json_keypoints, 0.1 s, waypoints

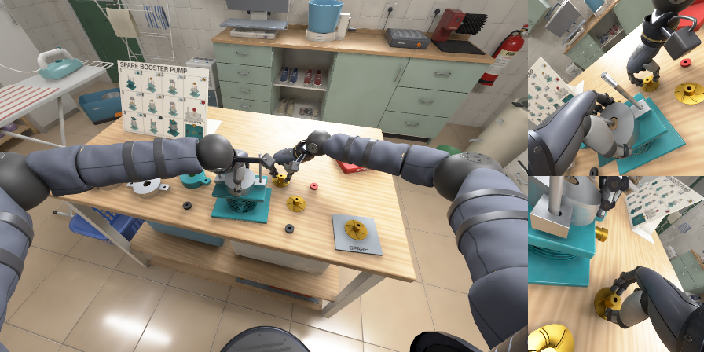R 628 -126 24, 0 0 -100, 68 73 0, 33, tips 14 23 124, 24 71 125, 6 70 125, -10 41 66, -21 39 59. L 538 13 123, 0 0 -100, -97 24 0, 82, tips 16 0 124, 21 -97 125, 4 -98 125, -13 -93 121, -28 -94 107. Base. Head -6 48. Camera 129 -9 585, 67 -7 -74, -11 -99 0
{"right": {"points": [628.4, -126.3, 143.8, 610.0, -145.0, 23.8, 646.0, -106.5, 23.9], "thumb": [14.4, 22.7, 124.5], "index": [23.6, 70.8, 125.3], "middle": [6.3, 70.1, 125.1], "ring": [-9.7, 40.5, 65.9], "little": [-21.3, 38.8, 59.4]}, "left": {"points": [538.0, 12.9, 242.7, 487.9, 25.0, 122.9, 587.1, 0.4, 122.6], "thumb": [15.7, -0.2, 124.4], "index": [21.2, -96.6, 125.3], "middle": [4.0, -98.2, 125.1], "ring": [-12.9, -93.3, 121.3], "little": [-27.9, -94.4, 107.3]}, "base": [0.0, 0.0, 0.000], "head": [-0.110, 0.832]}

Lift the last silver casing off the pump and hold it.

{"right": {"points": [628.1, -125.9, 143.8, 609.7, -144.7, 23.8, 646.3, -106.7, 23.8], "thumb": [14.5, 22.9, 124.5], "index": [23.6, 71.3, 125.1], "middle": [6.3, 69.6, 125.0], "little": [-20.8, 38.9, 58.6]}, "left": {"points": [537.9, 13.0, 250.6, 495.1, 23.3, 130.6, 580.5, 2.1, 130.5], "thumb": [15.7, -33.2, 122.4], "index": [20.3, -80.6, 127.3], "middle": [4.0, -89.2, 126.1], "ring": [-11.9, -88.3, 122.3], "little": [-27.8, -94.5, 107.4]}, "base": [0.2, 0.0, 0.000]}
